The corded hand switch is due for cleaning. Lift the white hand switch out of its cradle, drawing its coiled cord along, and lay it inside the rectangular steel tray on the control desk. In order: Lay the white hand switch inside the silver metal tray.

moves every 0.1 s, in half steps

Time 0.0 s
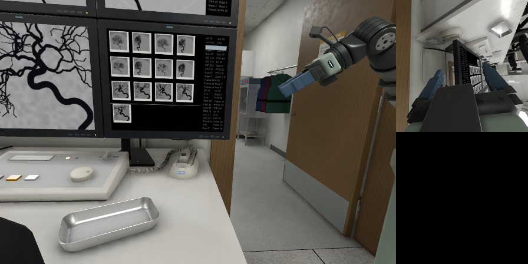C511 R563496390425559530469508405094e628472382

hold
R501504508494502499500
R500512522488504497500
R499522542477508493500
R497534562463514490500
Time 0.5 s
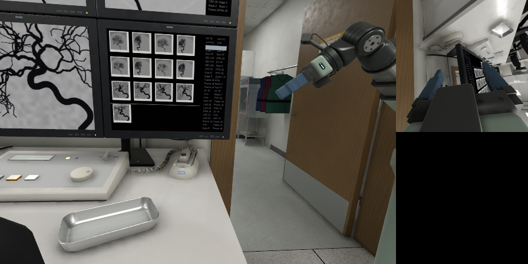C511 R563500396428565525465497407094e627472388

R495542578455520487500
R490548589451522485500
R484550593448526482500
R476550588450528480500
R466550585452530481500
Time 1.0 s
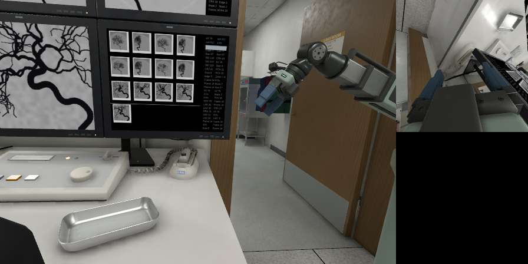C511 R559514420443582505441464428094e617475417

R458550584454530481500
R449548575458530481500
R438546570460532481500
R427544560464532484500
R420540549467530486500
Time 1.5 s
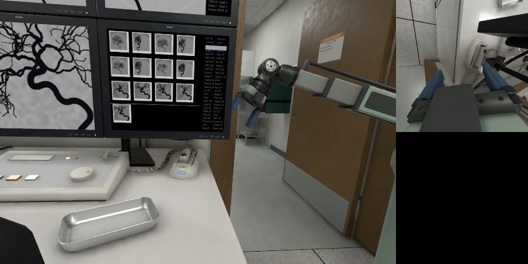C511 R542526439456588486418454466094e594481444

R411536538471528489500
R402534531475526491500
R400532527479524492500
R402532527479524492500
R405530526479524492500
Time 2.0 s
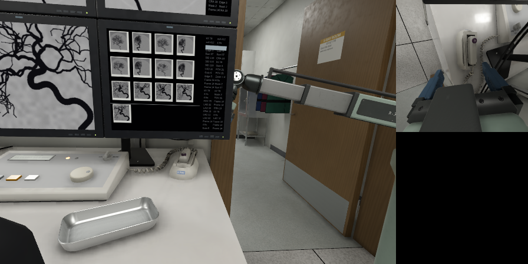C511 R516536448459588475410457497094e567489457

R409528524481524492500
R428522518485518494500
R450516513489512495500
R475510507494506497500
R492502503498502500500
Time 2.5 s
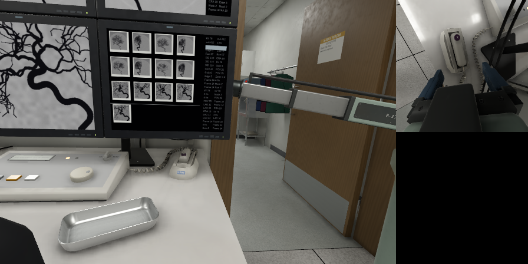C511 R502540452460587471408462513094e549494465

hold
hold
R500502498500500500496
R496506496498498496500
R491512491495498489486
R484522484490496481500
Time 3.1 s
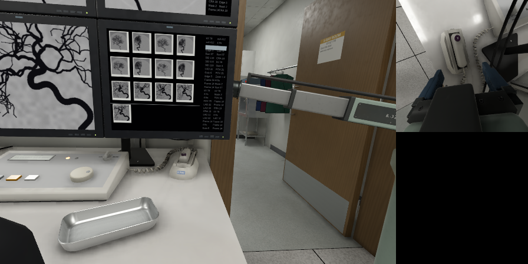C511 R501542451463588469407466513093e547495465

R480530480487492474476
R476534477485492472500
R479536474483492472486
R479540472485492472500
R481540472487492476500
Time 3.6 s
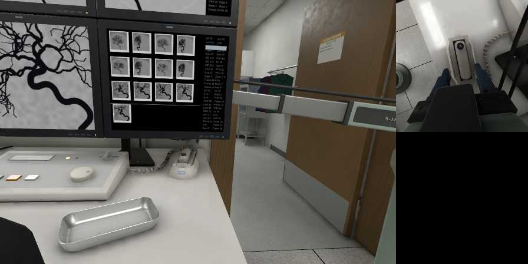C511 R495551444488588455401491510061e527502467

R487544472490496485500
R491544473495498491500
R496538477
R498530484500500498497
R499516492500500500500
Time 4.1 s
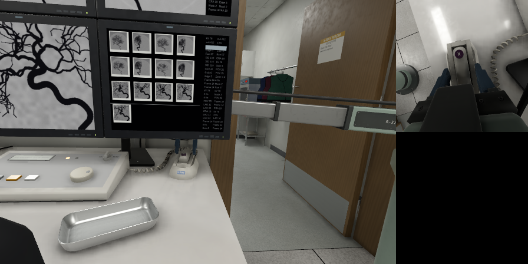C511 R493562438496587450400500507061e520513463

hold
hold
R500500500500500500460
R500500500500500500460
R500500500500500500460
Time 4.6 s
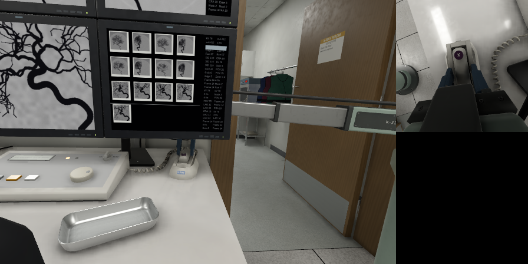C511 R493562437496587450400500507040e520513463

R500500500500500500460
hold
hold
hold
hold
R500484500
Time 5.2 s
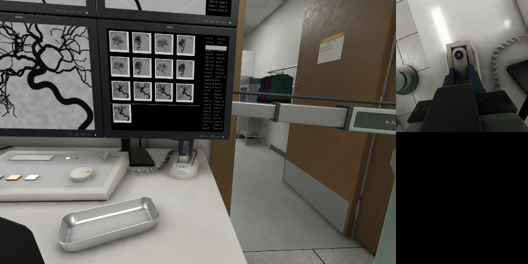C511 R493562437496587450400500507031e520513463

R504466500
R516446500502502502500
R532438502506506505500
R560454501509510509500
R584476501511514513500
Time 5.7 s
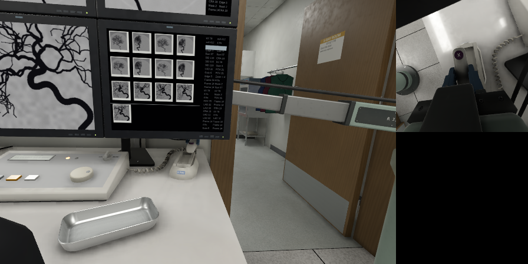C511 R502550438489589455401494513031e530502461

R598490503512518515500
R602494501512518517500
R601496497512518517500
R604496491512518517500
R597498475508520515500
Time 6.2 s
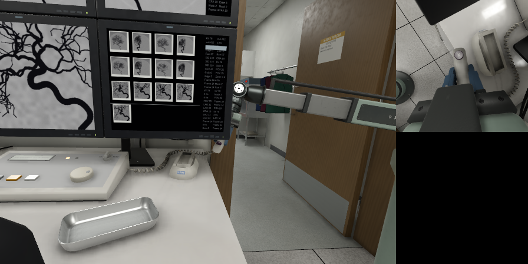C511 R530548436468590469407476528031e569500453

R589500458507522513500
R576500436503520508500
R559500418500518504500
R543502406496518502500
R527502400492516499500
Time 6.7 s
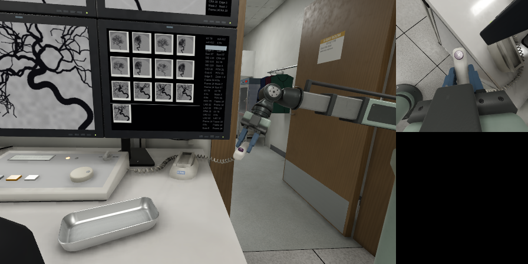C511 R547549415458588476415472545031e595502432

R518502391490514497500
R510502392492514495500
R500504391491514495500
R488504392491516495500
R473504398491518495500
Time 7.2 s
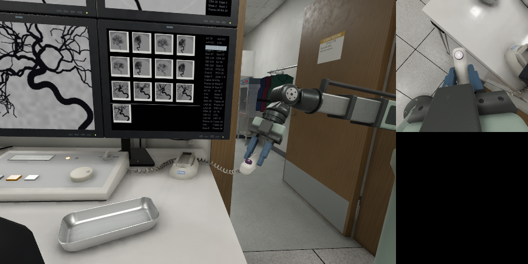C511 R547550386458587475422479559031e596503408

R456504403491518495500
R437506419491518495500
R421506431492518495500
R407504445494516497500
R400502461494516499500
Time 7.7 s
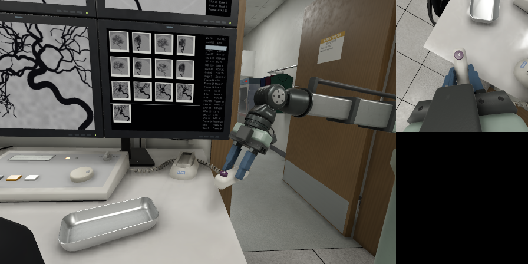C511 R526551367457587476432486572031e577504388

R399502471494516499500
R394502474494516497500
R396502476494514497500
R396504474496514500500
R394504474496516500500
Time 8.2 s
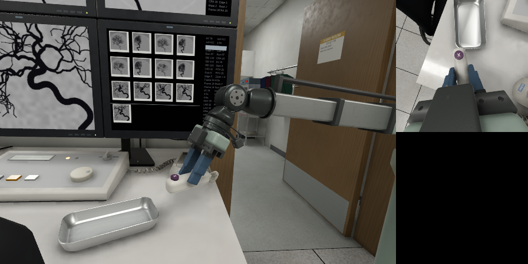C511 R497553360456587479443491582031e549504380

R398504475494514499500
R400502477494514499500
R406502477496514500500
R430500482498510500500
R453500487498506500500
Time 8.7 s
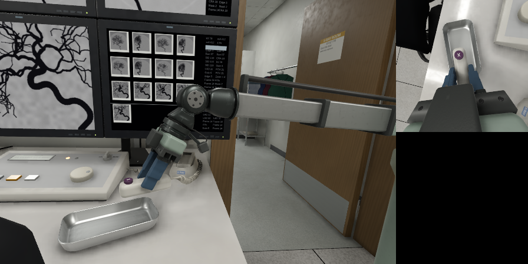C511 R474553354454587480453495588031e525505373

R479500494
R494500499
hold
hold
R500498500500502500500
hold
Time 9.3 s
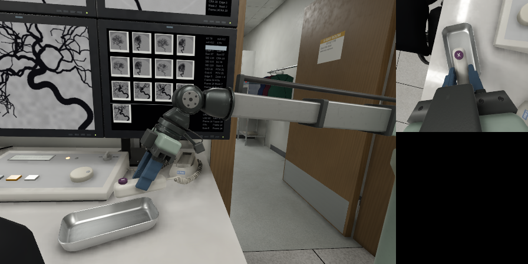C511 R472553354454587481454495589031e522505372

hold
R489506493
R475514487498498500500
R456524479496498498500
R443534474496498498500
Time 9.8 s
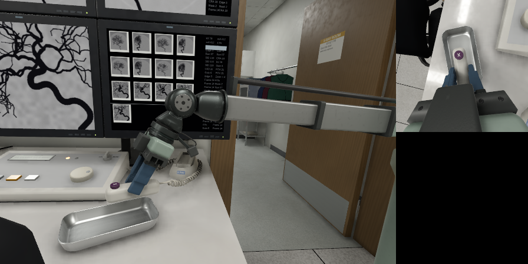C511 R467556351455587479453497588031e517508370

R441540471496496498500
R450540476496496500500
R466542484
R485540492498500500500
R494536497
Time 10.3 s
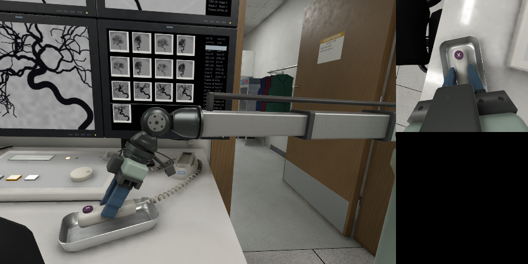C511 R455568346456587476451500587031e505518367

R498528500
R500518500
hold
hold
R500502500500500500519
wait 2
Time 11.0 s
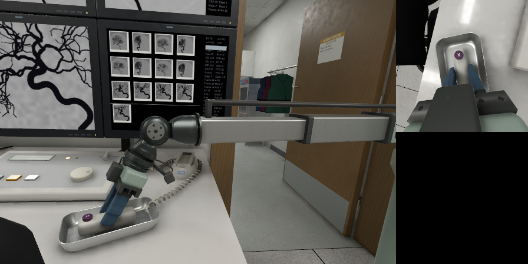C511 R455572346456587476451500587031e504522367

hold
hold
hold
R500496500
R500482500
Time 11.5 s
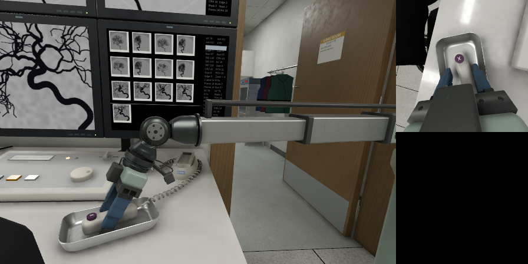C511 R455572346456587476451500587050e504522367

R502464500500500500505
R512440503
R525420509502500502521
R549420515504502502500
R566432521506502505537
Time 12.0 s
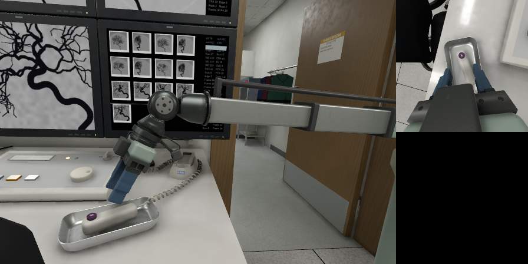C511 R461555348455586477452498588057e511507368

R578438527506502505500
R574446526506502505528
R560458521
R539474512504500502500
R517486506
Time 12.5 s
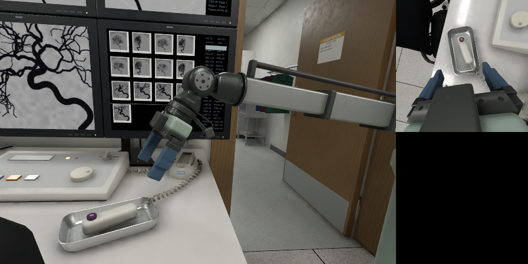C511 R478542354452586481453493588094e529496371

R506496503
hold
hold
hold
hold
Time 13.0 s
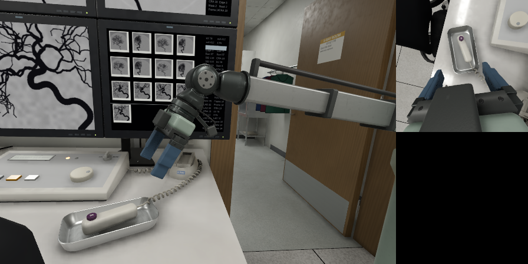C511 R479542354452586482453492588094e530496372

hold
hold
hold
hold
hold
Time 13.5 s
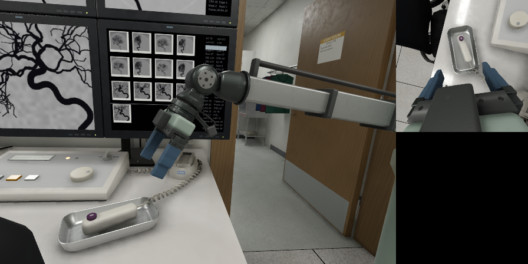C511 R479542354452586482453492588094e530496372

done
